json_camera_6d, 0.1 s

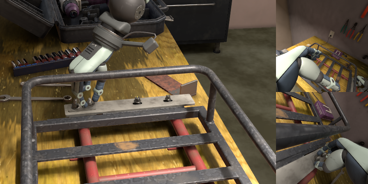R -97 16 923, -3 86 50, -81 28 -52, 8, tips 9 25 104, 17 54 105, 6 38 58, -8 36 51. L 239 -187 567, -73 21 66, 45 -58 68, 81, tips 13 10 103, 18 -89 104, 3 -89 105, -11 -90 102. Camera 1470, 2 -86 -50
{"right": {"position": [-0.097, 0.016, 0.923], "rotation": [0.587, 0.422, -0.691, -0.809, 0.279, -0.518], "gripper": 0.008, "thumb": [0.009, 0.025, 0.104], "index": [0.017, 0.054, 0.105], "middle": [0.006, 0.038, 0.058], "ring": [-0.008, 0.036, 0.051]}, "left": {"position": [0.239, -0.187, 0.567], "rotation": [-0.520, -0.788, -0.329, 0.448, -0.580, 0.680], "gripper": 0.081, "thumb": [0.013, 0.010, 0.103], "index": [0.018, -0.089, 0.104], "middle": [0.003, -0.089, 0.105], "ring": [-0.011, -0.090, 0.102]}}

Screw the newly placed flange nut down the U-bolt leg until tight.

{"right": {"position": [-0.097, 0.016, 0.923], "rotation": [0.587, 0.422, -0.691, -0.809, 0.279, -0.518], "gripper": 0.001, "thumb": [0.002, 0.031, 0.104], "index": [0.024, 0.049, 0.105], "middle": [0.006, 0.038, 0.058], "ring": [-0.008, 0.035, 0.050]}, "left": {"position": [0.239, -0.187, 0.567], "rotation": [-0.520, -0.788, -0.328, 0.448, -0.579, 0.681], "gripper": 0.081, "thumb": [0.013, 0.010, 0.103], "index": [0.018, -0.089, 0.104], "middle": [0.003, -0.089, 0.105], "ring": [-0.011, -0.090, 0.102]}}
